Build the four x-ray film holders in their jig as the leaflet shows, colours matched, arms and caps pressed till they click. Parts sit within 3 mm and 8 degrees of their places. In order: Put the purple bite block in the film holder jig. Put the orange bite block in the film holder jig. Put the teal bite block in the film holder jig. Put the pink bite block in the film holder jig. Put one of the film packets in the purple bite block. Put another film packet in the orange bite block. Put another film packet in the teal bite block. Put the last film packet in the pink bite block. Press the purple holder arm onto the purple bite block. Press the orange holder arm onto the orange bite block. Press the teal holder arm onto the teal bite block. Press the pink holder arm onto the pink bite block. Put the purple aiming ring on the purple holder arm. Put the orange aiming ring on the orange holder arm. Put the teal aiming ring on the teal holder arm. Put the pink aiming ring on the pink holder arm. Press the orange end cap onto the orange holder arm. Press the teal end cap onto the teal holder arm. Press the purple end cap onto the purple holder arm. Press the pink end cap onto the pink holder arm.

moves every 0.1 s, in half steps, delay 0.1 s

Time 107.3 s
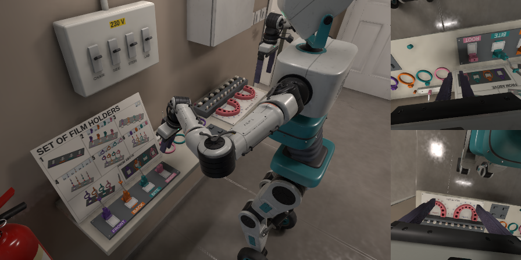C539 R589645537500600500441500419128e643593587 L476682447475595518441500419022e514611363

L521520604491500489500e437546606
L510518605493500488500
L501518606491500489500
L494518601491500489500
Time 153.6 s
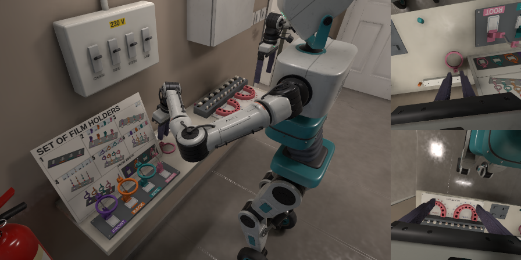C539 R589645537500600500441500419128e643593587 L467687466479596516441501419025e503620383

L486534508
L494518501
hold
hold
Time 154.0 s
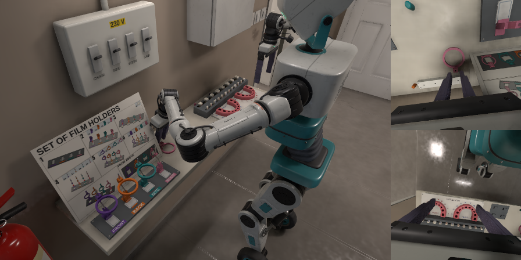C539 R589645537500600500441500419128e643593587 L465691467478596517441500419025e503622385

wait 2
L499508498
L502518499
L502522499
L500518500
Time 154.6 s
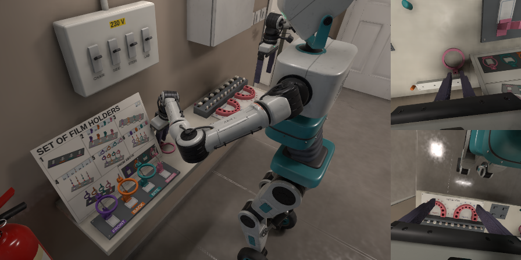C539 R589645537500600500441500419128e643593587 L465694467478596517441500419025e503623385

L500510500
L500504500
hold
L500500500500500500475
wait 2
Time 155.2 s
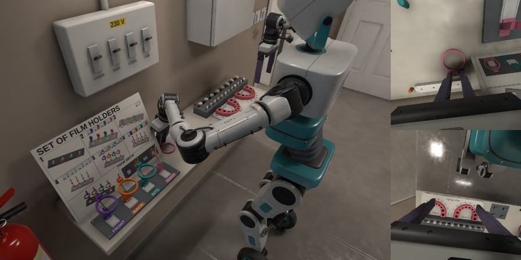C539 R589645537500600500441500419128e643593587 L465696467478596517441500419025e504624385

hold
hold
hold
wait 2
L500488500
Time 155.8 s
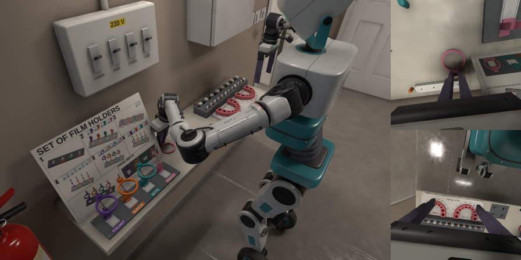C539 R589645537500600500441500419128e643593587 L465696467478596517441500419015e504624385

L504472495
L521456481e504474475
L536444467e510464457
L538432455
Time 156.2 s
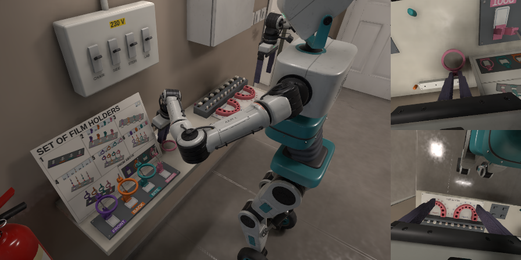C539 R589645537500600500441500419128e643593587 L469687463477596517441500419015e505619379

L532426447
L514426441499502498500
L498426437
L485426435
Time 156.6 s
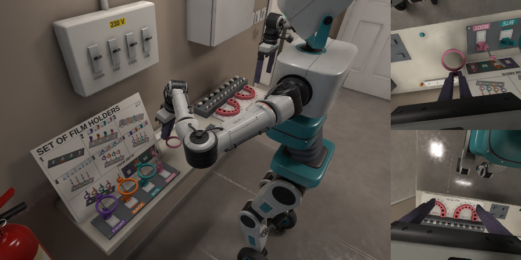C539 R589646537500600500441500419128e643593587 L473671451477596517440500420015e510610367

L479428431
L474436427
L474446427
L477472432
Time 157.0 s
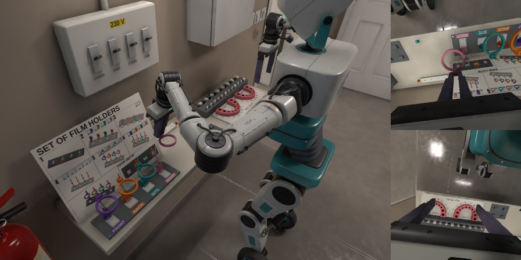C539 R589645537500600500441500419128e643593587 L468657435478596517440501420015e518604358

L479498445
L488514468
L496518489
L500512500
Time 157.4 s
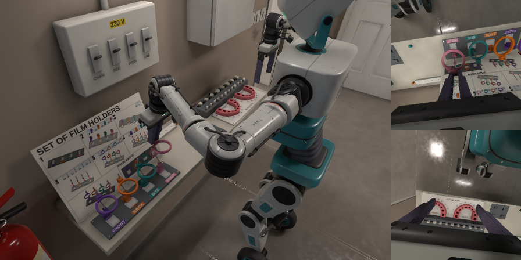C539 R589645537500600500441500419128e643593587 L465658427478596517440500420015e522602354

hold
hold
hold
L500504500500502500500
L500508500
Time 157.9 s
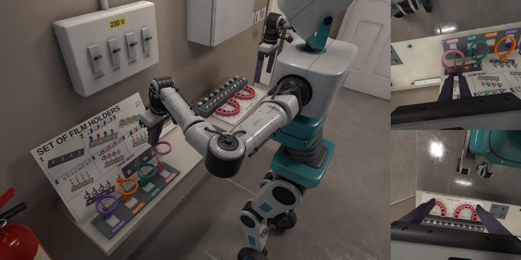C539 R589645537500600500441500419128e643593587 L466659427478596517440500420015e522602354

L502514499
L502516499
L499516498
L499512498
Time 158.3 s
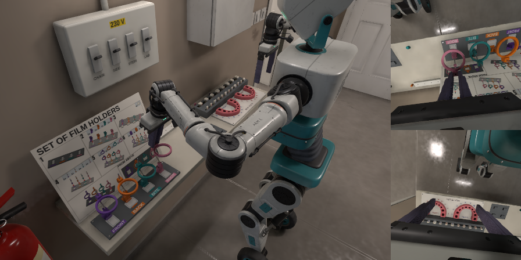C539 R589645537500600500441500419128e643593587 L466662427478596517440500420015e522602354

L500506500
hold
hold
L500510500
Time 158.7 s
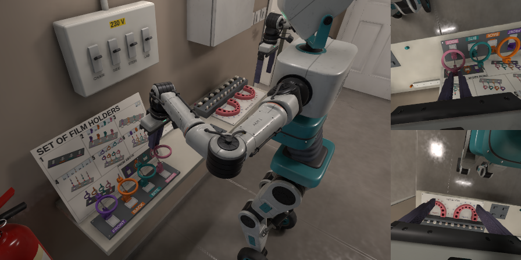C539 R589645537500600500441500419128e643593587 L466663427478596517440500420015e522602354

L500522500
L500528500
L500528500
L500522500
